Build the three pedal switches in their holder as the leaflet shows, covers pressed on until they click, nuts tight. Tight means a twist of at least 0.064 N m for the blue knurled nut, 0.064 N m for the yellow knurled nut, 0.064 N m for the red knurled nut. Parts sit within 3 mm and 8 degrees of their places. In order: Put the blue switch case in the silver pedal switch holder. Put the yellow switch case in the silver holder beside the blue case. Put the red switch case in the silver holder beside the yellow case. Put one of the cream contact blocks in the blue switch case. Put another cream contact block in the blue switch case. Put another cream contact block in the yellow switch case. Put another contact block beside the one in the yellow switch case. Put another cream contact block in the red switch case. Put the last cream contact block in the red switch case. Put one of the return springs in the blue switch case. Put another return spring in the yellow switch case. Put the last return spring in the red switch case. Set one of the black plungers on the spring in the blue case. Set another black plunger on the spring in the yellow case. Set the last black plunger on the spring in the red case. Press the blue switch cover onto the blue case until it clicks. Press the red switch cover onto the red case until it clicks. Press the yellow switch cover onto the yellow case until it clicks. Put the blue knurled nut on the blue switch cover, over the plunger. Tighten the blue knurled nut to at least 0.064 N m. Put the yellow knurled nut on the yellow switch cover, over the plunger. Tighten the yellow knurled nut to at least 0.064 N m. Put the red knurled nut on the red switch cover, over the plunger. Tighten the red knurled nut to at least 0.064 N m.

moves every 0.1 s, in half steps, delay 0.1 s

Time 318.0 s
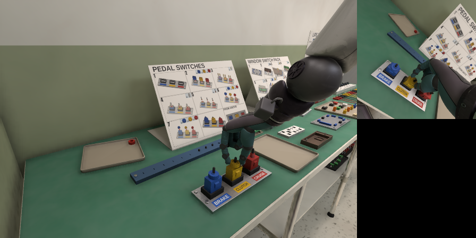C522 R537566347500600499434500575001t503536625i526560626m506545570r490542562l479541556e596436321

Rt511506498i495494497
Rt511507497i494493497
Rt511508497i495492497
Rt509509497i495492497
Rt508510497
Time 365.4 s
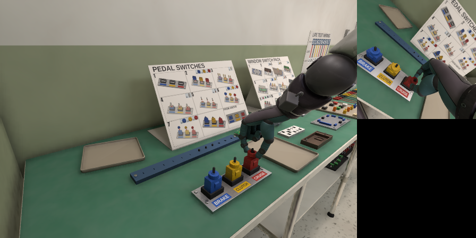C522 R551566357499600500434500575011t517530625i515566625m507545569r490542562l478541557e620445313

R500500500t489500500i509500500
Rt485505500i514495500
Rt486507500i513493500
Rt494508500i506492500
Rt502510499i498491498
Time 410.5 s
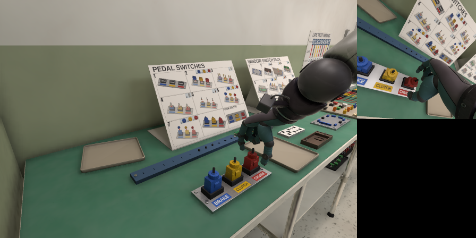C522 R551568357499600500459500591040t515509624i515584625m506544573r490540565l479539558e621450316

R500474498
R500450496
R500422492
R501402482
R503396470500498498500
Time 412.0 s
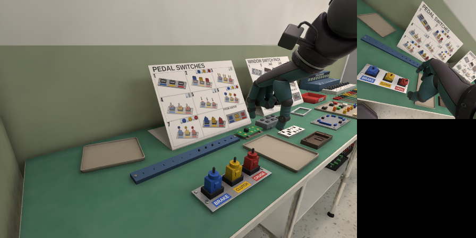C522 R552541350500600500457500591040t515509624i515584625m506544574r490540566l478539559e602417289

hold
hold
hold
hold
hold
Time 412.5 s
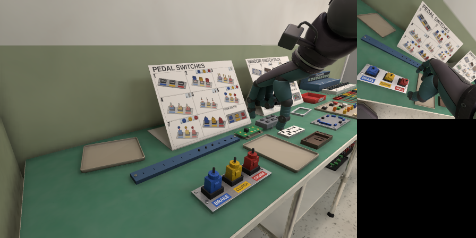C522 R552541350500600500457500590040t515509624i515584625m506544574r490540566l478539559e602417289

done
